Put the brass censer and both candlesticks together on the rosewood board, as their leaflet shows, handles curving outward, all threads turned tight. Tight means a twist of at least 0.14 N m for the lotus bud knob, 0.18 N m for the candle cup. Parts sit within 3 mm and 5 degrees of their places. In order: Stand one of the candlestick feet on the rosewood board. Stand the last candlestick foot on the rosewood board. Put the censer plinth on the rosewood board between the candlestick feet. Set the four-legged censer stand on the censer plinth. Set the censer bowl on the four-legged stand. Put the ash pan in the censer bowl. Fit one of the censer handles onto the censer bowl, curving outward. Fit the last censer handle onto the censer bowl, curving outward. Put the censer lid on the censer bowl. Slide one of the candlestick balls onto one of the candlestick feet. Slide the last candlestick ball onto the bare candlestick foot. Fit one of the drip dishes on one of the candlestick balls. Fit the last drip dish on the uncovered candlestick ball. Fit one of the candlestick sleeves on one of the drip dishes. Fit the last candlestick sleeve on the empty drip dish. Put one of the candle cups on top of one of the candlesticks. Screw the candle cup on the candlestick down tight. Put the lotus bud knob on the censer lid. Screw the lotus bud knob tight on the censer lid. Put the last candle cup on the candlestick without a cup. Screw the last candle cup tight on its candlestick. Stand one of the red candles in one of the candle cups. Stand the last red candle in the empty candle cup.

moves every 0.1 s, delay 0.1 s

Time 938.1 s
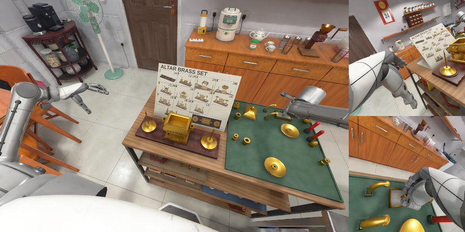C550 R665650379500600501574500567017t516534634i526566635m507568635r489543571e636560281 L409617370544589512445537426104t509510633i525388635m506387635r489387631e372610264

Ri500495500m500495500
Rt501504500i500495500m500495500
Rt500499500i500495500m500495500
Ri500495500m500495500
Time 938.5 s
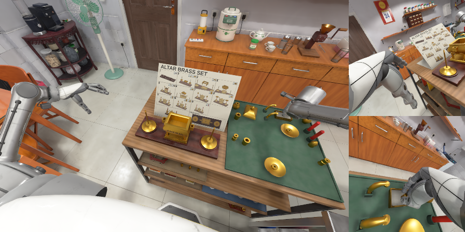C550 R665650379500600501574500567008t516537634i526561636m507561636r489543571e636560281 L409617370544589512445538426104t509510633i525388635m506387635r489387631e372610264

Ri500495500m500494500
Rt500504499i499499499m500499499
Rt501508499i499499499m500498498r500500497
Rt501507499m500499498
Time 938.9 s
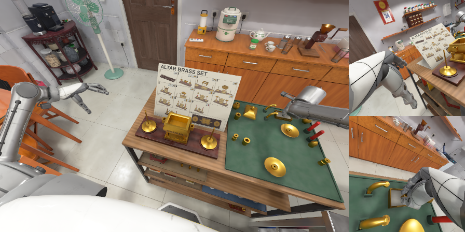C550 R665650379500600501574500567005t516536634i525557635m507558636r489543571e636560281 L409617370544589512445537426104t509510633i525388635m506387635r489387631e372610264

Rt500506498i500498499r500500497
Rt500507498i499496498m500497498r500500497
R500497499t500506498r500500497
R500494499t500507498m499496498r500500497
R500489499t500507498r500501497
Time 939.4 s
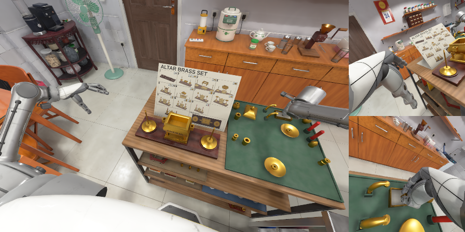C550 R664650379500600501574500567004t516538634i525558635m507558635r489544566e636560281 L409617370544589512445537426104t509510633i525388635m506387635r489387631e372610264

R500485498t500507498r500501497
R500481498t500507498m500497499r500501497
R500482498t500508498i499495499
R500485499t500510498m500496499r500501498
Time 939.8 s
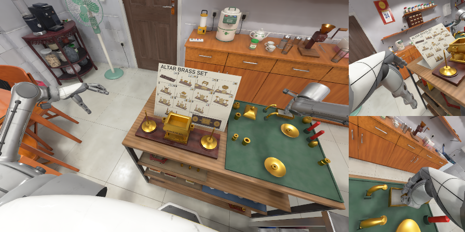C550 R664644379500600501574500567004t516538634i525558635m506558635r489545563e637556280 L409617370544589512445537426104t509510633i525388635m506387635r489387631e372610264

R500490499t500510497i499494498m500495498
R500494499t500510497r500501499
R500497498t499510497r500501499
Rt499510497
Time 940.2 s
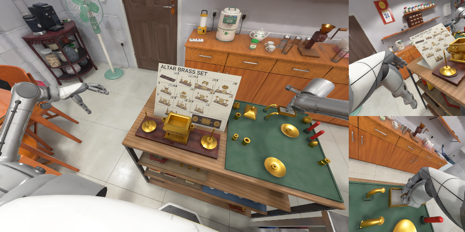C550 R664640379500600501574500567003t517538634i526557635m507558635r489546561e638554279 L409617370544589512445537426104t509510633i525388635m506387635r489387631e372610264

Rt499510497
Rt499510497
Rt499510497
Rt499510497
Rt499510497i499495498
R500493499t499510497
R500482499t499510497
R500467499t499510497e502478500
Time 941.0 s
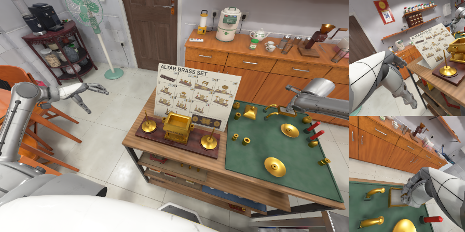C550 R664639379500600501574500567003t517539634i526557635m507558635r489546560e638553279 L409617370544589512445537426104t509510633i525388635m506387635r489387631e372610264

R500454499t499510497
R498448497t499510497
R493446496t498510497
R483451492t498510497m500496498
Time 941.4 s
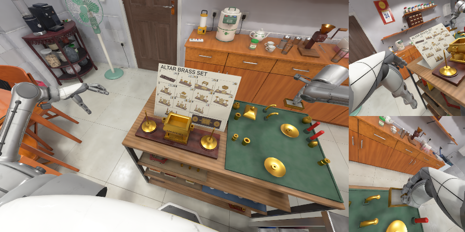C550 R664623379500600501574499567003t517539634i526557635m507558635r489546560e641542276 L409617370544589512445537426104t509510633i525388635m506387635r489387631e372610263

R469460487t498510496e504472488
R458473482499500501500t498510496e503476489
R452486480t498510497e503486490
R449495479500500502500t498510497e502492494
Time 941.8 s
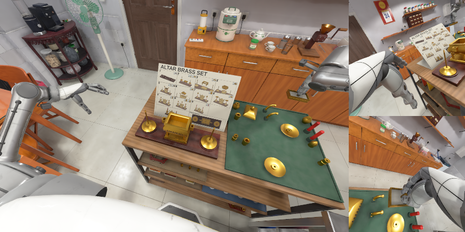C550 R650605374500600501574499567003t517539634i526557635m507558635r489546560e644530269 L409617370544589512445538426104t509510633i525388635m506387635r489387631e372610264

R448499479t498510497e500494498
R448500479t498510497e499495500
R447500478499499502500t498510497e497497504
R447499478t498510497e497498505
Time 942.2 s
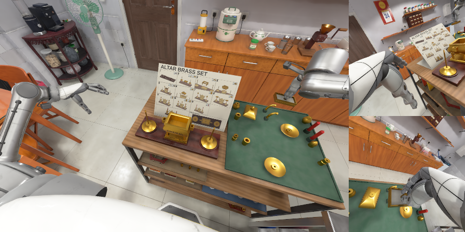C550 R631605367499600502574499567003t517539634i526557635m507558635r489546560e644528268 L409617370544589512445537426104t509510633i525388635m506387635r489387631e372610264

R447499479t498510497e494498510
R447500479500500501500t498510497e492500514
R448500480500500502500t498510497e490499516
R447500481t498511497e487500520
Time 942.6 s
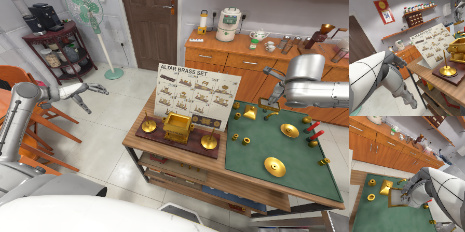C550 R608605358498600503574500567003t517539634i526557635m507558635r489546560e642527270 L409617370544589512445537426104t509510633i525388635m506387635r489387631e373610264

R446500483t498511497i499496499e483501525
R445500485500499501500t498510496e480501528
R445499487t497510496e477501530
R445499489500499502500t497510497i498495498e472501532
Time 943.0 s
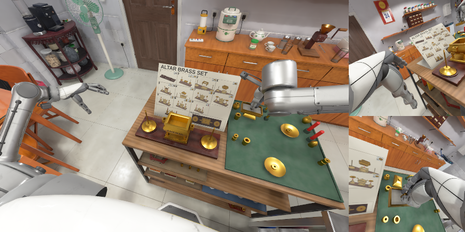C550 R586605352496600503574500568003t517539634i526558636m507558635r489546560e636527280 L410617370544589512445537426104t509510633i525388635m506387635r489387631e373610264

R446500492t497510497
R445499494t497510497
R445499496500500501500t497510497
R445499497500500502500t497510497e458504532
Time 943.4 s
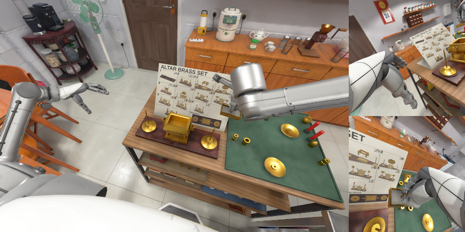C550 R562605348495600504573501568003t517539634i526558635m507558635r489546560e624528293 L410617370544589512445537426104t509510633i525388635m506387635r489387631e373610264

R446499498500499502500t497510497e457502529
R446499498t497510497e455503527
R446499499501499501500t497510497e452505525
R445499499501499502500t497510497e451506522
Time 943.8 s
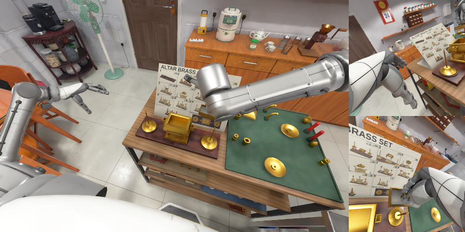C550 R539605348493600504573502569003t517539634i526558635m507558635r489546560e606529306 L410617370544589512445537426104t509510633i525388635m506387635r489387631e373610264

R445499499t497510496e451505519
R451504499t497510496e455507515
R461513499501500501500t497510496
R475518499t497510497
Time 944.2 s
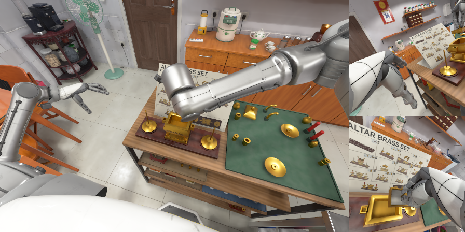C550 R516606349492600504572503569003t517539634i526558635m507558635r489546560e586531314 L410617370544589512445537426104t509510633i525388635m506387635r489387631e373610264

R489517498t497510497
R498513498t496510497
R501508498t496510497
Rt496510497
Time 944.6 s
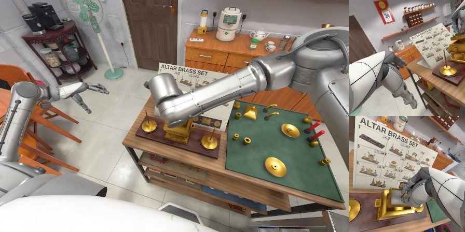C550 R509613348492600505572503569003t517539634i526558635m507558635r489546560e579536317 L410617370544589512445537426104t509510633i525388635m506387635r489387631e373610264

Rt496510497
Rt496510497
Rt496510496
Rt496510496
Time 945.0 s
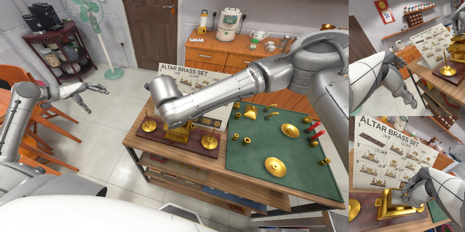C550 R509614349491599505572503569003t517539634i526558635m507558635r489546560e579537317 L410617370544589512445538426104t509510633i525388635m506387635r489387631e373610264

Rt496510496
Rt496510497
Rt496510497
Rt496510497
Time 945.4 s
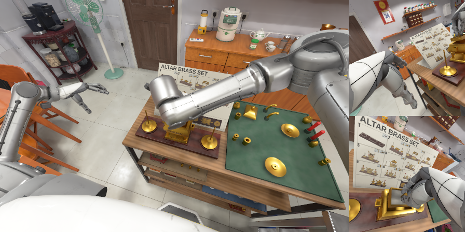C550 R509614349491599505572503569003t517539633i526558635m507558635r489546560e579537317 L410617370544589512445537426104t509510633i525388635m506387635r489387631e373610264

R500500497501499501500t496510497m499496499
R500502495502497501500t496510497
R500504494502497501500t496510497
R500504495502498501500t496510497
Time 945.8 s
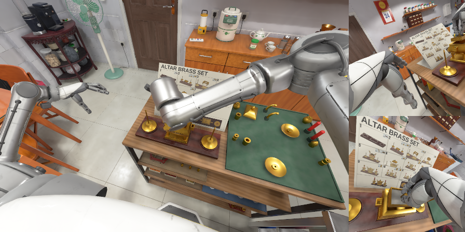C550 R508614348490599506571503570003t517539634i525558635m506558636r489546560e579538317 L410617370544589512445537426104t509510633i525388635m506387635r489387631e373610264

R500504497t496510497
R500505498t496510497
R500508498t496510497
R501512498t496510497
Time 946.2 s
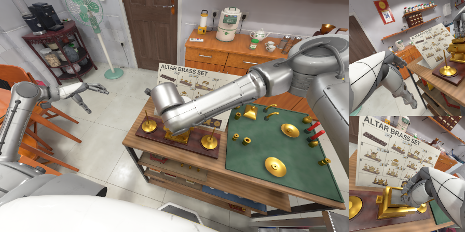C550 R508617347490599507570502572003t517539634i525558635m506558636r489546560e580539317 L410617370544589512445537426104t509510633i525388635m506387635r489387631e373610264

R501515499t496510497e496508501
R501516499t496510496i499496498m500496497
R501514499t496510497i499495499m500494497
R500511498t496510497
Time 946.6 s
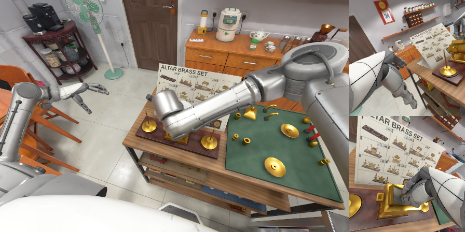C550 R508624347489599508570502572002t517540634i526558635m506559636r489546560e578544317 L410617370544589512444538426104t509510633i525388635m506387635r489387631e373610264

R501508499t496510497i498492498m500497499
R501509499t501510497m500496497
hold
hold
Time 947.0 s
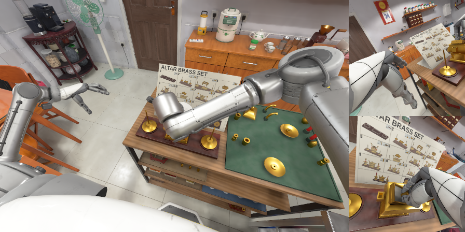C550 R508625348489599508570502572001t517541633i526560637m506556635r489546560e579545318 L410617370544589512445538426104t509510633i525388635m506387635r489387631e373610265

R501509499
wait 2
R501503499
R501497499
R501491499
R501485499
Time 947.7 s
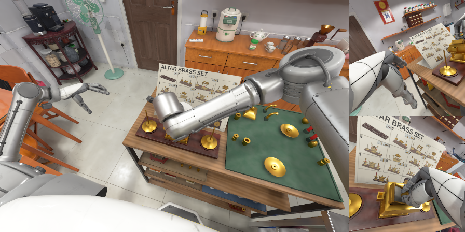C550 R508625347489599508570502572001t517540634i526560637m507556634r489546560e579545317 L410617370544589512445537426104t509510633i525388635m506387635r489387631e373610264

R501482498
R501482498
R500484498t501510497i498491496m500499500e499487500
R500487499
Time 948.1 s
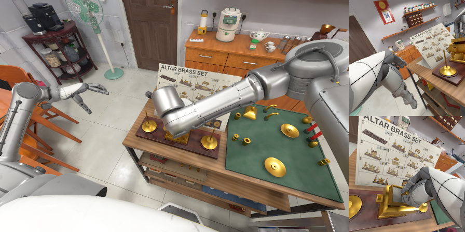C550 R508618347489599508570502572000t517541634i526560637m506554633r489546560e580541317 L410617370544589512445538426104t509510633i525388635m506387635r489387631e373610264

R501491499
R501494498
hold
hold
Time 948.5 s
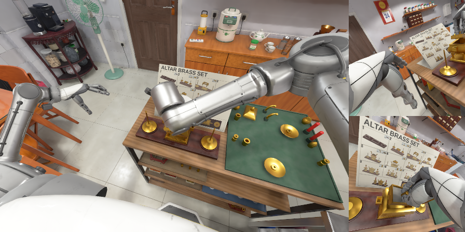C550 R508615347489599507570502572000t517541634i527561636m507555634r489546560e580538317 L410618370544589512445538426104t509510633i525388635m506387635r489387631e374610263

hold
hold
R500503499498499493500
R499506500495499486500
R498506501495499484500
